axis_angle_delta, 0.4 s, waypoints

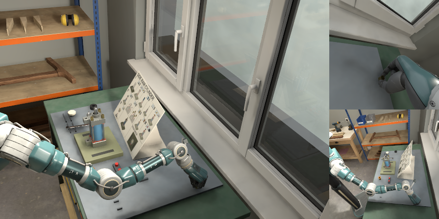R 518 -660 813, 0 0 -100, 17 -99 0, 1, tips 15 35 124, 16 58 125, 6 44 65, -10 41 57, -21 40 52. Base. Camera -525 -883 1920, 77 30 -56, 40 -92 6

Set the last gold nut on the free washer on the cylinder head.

position: -6.9 5.7 1.4; rotation: 1.00 -0.05 0.00 0.4; gripper: 0.0; thumb: 0.2 1.1 -0.3; index: 0.2 -1.1 -0.4; middle: 0.0 0.1 -0.2; ring: -0.1 0.2 -0.2; little: 0.0 0.2 0.0
base: 0.0 0.0 0.0
